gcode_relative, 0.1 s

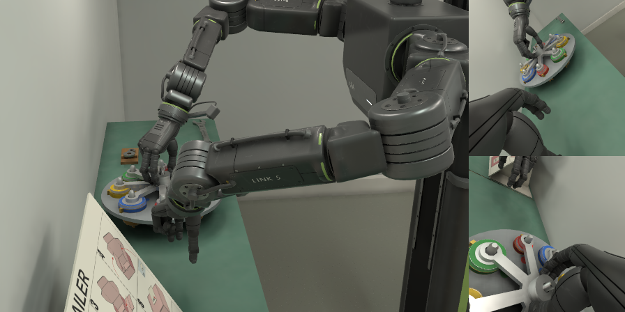R 537 2 875, 0 0 -100, 70 71 0, 33, tips 13 16 105, 20 62 105, 5 62 105, -8 35 47, -18 35 43. L 507 282 877, 0 0 -100, -34 94 0, 62, tips 13 -2 105, 20 -77 106, 5 -77 105, -9 -34 55, -18 -33 50. Base. Camera 539 1175 1419, -12 -91 -39, -99 13 1

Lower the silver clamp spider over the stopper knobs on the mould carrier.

T1 G91 G1 X0.0 Y0.0 Z1.7 A0.0 B0.0 C0.0 S36.9
T1 M100 (thumb) -0.1 -1.0 0.0
T1 M100 (middle) 0.0 1.1 0.0
T1 M100 (little) -0.1 -0.5 1.6
T2 G91 G1 X0.0 Y0.0 Z0.0 A0.0 B0.0 C0.0 S62.5
